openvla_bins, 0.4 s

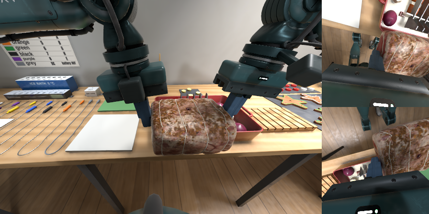R 156 25 261, -16 82 55, -99 -10 -14, 0. L -33 32 251, 14 81 56, 99 -15 -3, 0. Base. Head -3 34. Camera 339, 0 -82 -57

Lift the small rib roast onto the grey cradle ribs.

128 128 128 128 128 128 0 128 128 128 128 128 128 0 125 115 128 128 128
